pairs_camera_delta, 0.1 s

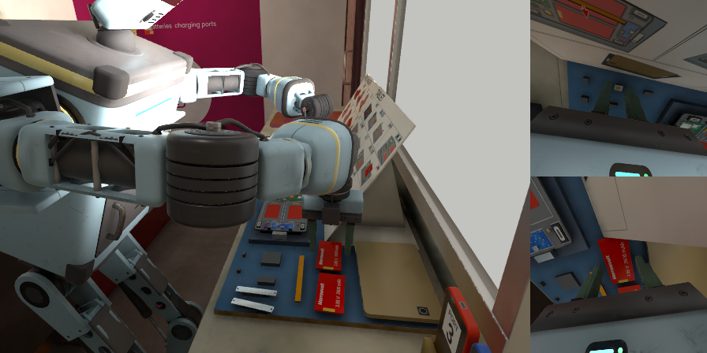R 133 142 695, 4 91 40, 97 6 -22, 58. L 156 -6 1050, 4 91 40, -15 41 -90, 24. Base. Camera 460, -4 -91 -40

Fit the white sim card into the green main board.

R: rotation rx=+0.0 ry=-0.1 rz=+0.0 | L: position x=+0 y=+5 z=+2 | base forward=+0 left=+0 turn_left=+0.0
